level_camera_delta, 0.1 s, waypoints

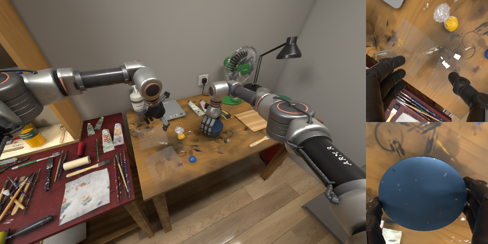R 170 545 607, 1 100 2, -63 2 -78, 126, tips 0 -81 142, 23 62 147, 0 65 147, -23 62 147. L -117 419 480, -2 97 26, 78 17 -60, 69, tips 0 44 145, 23 -43 147, 0 -43 147, -23 -43 146. Base. Head 0 41. Camera 1396, 0 65 76, 100 0 0

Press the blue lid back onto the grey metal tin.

R500508500500500499486t500527508i500489501m500480503r500486502 L500501503500500501501t500499500i500500500m500500500r500501500 B500500500 E501500
